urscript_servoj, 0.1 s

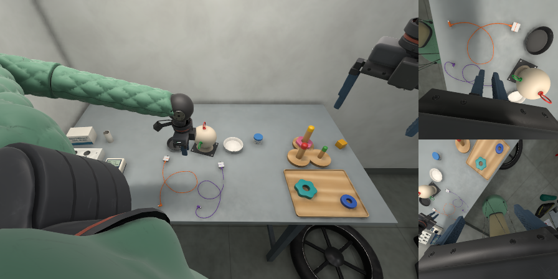R joints 102 30 -80 124 107 -98 95, 543 13 537, 0 0 -100, 0 -100 0, 110. L joints 122 91 -147 136 70 -74 -10, 449 460 179, 0 1 -100, 85 53 1, 18. Torso joints 817. Camera 122 57 777, 52 45 -73, 65 -76 0
servoj([1.7723, 0.5322, -1.3876, 2.1584, 1.8717, -1.7071, 1.6630]) # right
rq_move(0) # right
servoj([2.1373, 1.5903, -2.5708, 2.3712, 1.2281, -1.2832, -0.1725]) # left
rq_move(214) # left
set_torso([0.817])

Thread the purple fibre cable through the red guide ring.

servoj([2.0090, 1.4887, -2.5805, 2.4103, 1.1318, -1.1752, -0.1720]) # left
